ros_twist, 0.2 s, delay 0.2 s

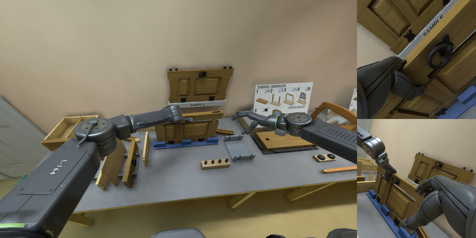R 496 -330 305, 17 54 -82, 82 38 42, 66, tips 12 0 104, 17 78 105, 3 79 105, -11 79 102, -23 79 90. L 642 -47 204, 9 -1 -100, -99 6 -9, 10, tips 13 -28 103, 18 -51 106, 3 -51 105, -10 -50 102, -23 -56 91. Base. Head -5 43. Camera 127 -9 716, 73 -7 -68, -9 -100 0

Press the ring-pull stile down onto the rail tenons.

right_twist: {linear: {x: 0.008, y: -0.001, z: -0.005}, angular: {x: 0.00, y: 0.00, z: 0.00}}
right_gripper: {position: 0.066}
right_thumb: {thumb_x: 0.000, thumb_y: 0.000, thumb_z: 0.000}
right_index: {index_x: 0.000, index_y: 0.000, index_z: 0.000}
right_middle: {middle_x: 0.000, middle_y: 0.000, middle_z: 0.000}
right_ring: {ring_x: 0.000, ring_y: 0.000, ring_z: 0.000}
right_little: {little_x: 0.000, little_y: 0.000, little_z: 0.000}
left_twist: {linear: {x: 0.014, y: -0.013, z: 0.119}, angular: {x: -0.04, y: 0.05, z: -0.05}}
left_gripper: {position: 0.008}
left_thumb: {thumb_x: 0.001, thumb_y: -0.004, thumb_z: -0.006}
left_index: {index_x: 0.000, index_y: 0.006, index_z: -0.004}
left_middle: {middle_x: 0.000, middle_y: 0.000, middle_z: 0.000}
left_ring: {ring_x: 0.000, ring_y: 0.000, ring_z: 0.000}
left_little: {little_x: 0.000, little_y: 0.000, little_z: 0.000}
cmd_vel: {linear: {x: 0.000, y: 0.000}, angular: {z: 0.00}}
head: {pan: 0.00, tilt: 0.00}
